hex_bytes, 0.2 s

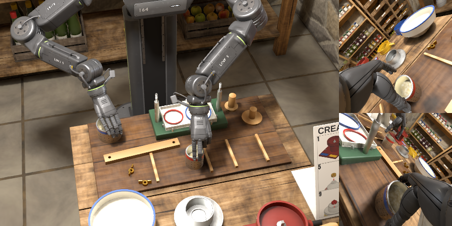R -207 1197 1114, -1 100 1, 54 1 -84, 81, tips 9 -22 97, 18 100 98, 3 99 100, -11 100 96, -24 99 77. L 79 1160 975, 0 100 0, -6 0 100, 81, tips 13 9 104, 19 -84 106, 5 -88 106, -9 -34 55, -18 -33 50. Base. Camera 1258, 0 72 70, 100 0 0

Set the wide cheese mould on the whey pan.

8008008008008008000007D387D82E80580C7FC7F37CE8137E67B6816800800800800800800800800800000800800800800800800800800800800800800800800800800800800
